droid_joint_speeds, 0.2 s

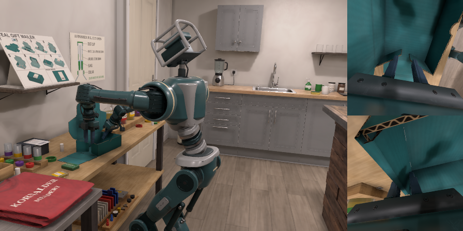R joints 75 26 -95 89 47 -65 -107, 573 -81 45, 51 4 -86, -4 100 2, 22. L joints 94 22 -112 78 98 -70 -38, 530 112 74, 1 -1 -100, -100 2 -2, 35. Torso joints 347. Base. Camera -606 1353 574, 43 -88 -20, -89 -45 4

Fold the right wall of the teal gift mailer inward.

[0.01, 0.00, 0.00, -0.02, 0.05, -0.01, -0.05, 0.92, 0.00, 0.00, 0.00, 0.00, 0.00, 0.00, 0.00, 0.66, -0.001, 0.000, 0.000, 0.00]
